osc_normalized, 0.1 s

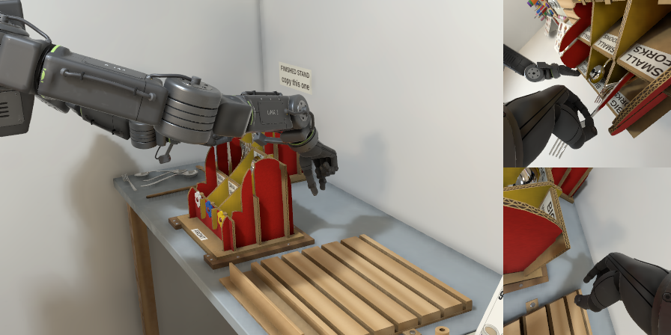R 669 -134 122, 6 -18 -98, 80 59 -6, 14, tips 13 21 105, 13 58 105, 5 36 62, -8 34 56, -18 33 50. L 573 118 202, 97 25 -5, -24 97 4, 0, tips 16 -33 90, 16 -43 91, 5 -37 53, -8 -36 47, -18 -35 43. Base. Camera 36 -1334 612, 36 88 -31, 92 -39 -6

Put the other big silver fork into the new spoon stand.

[0.000, 0.000, 0.000, 0.000, 0.000, 0.000, 0.66, 0.000, 0.000, 0.000, 0.000, 0.000, 0.000, 0.000, 0.000, 0.000, 0.000, 0.000, 0.000, 0.000, 0.000, 0.000, -0.010, -0.020, -0.088, 0.000, 0.000, 0.000, 1.00, 0.000, 0.000, 0.000, 0.000, 0.000, 0.000, 0.000, 0.000, 0.000, 0.000, 0.000, 0.000, 0.000, 0.000, 0.000, 0.000, 0.000, 0.000]
